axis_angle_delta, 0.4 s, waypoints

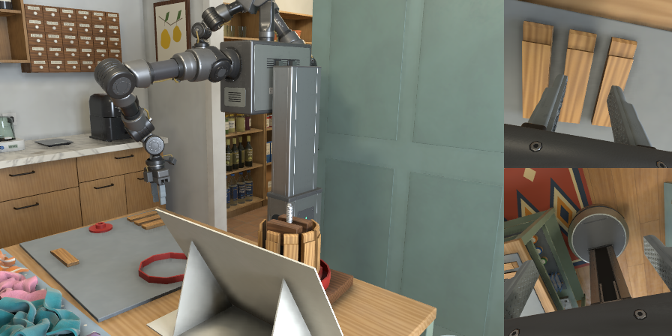R 451 -12 522, 0 0 -100, 0 -100 0, 110. L 157 446 88, -6 -2 -100, -100 8 5, 43. Base. Camera -1174 1290 563, 69 -69 -22, -71 -71 0

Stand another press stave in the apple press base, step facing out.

right position: 0.0 0.0 0.0
left position: 1.4 -0.5 -0.2; rotation: 0.22 -0.77 0.60 4.1
base: 0.0 0.0 0.0
